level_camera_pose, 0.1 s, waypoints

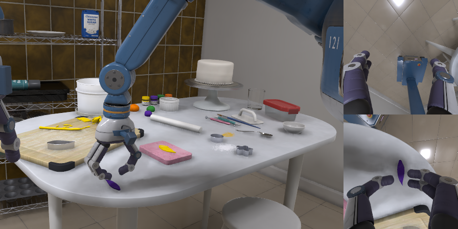R -114 357 760, -2 100 -1, -79 -2 -61, 25, tips 0 -22 129, 12 20 130, -12 21 131. L -218 190 389, 0 100 0, 8 0 100, 126, tips 0 75 145, 12 -74 147, -12 -74 147. Camera 1131, 2 25 97, 100 -6 0
R471589440498600499421498439025t500500500i500500500m500500500 L445548347500600500508500600126t500500500i500500500m500500500

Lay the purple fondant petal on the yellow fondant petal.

R471596440498600499421498439026m500499499 L445547347500600500508500600126
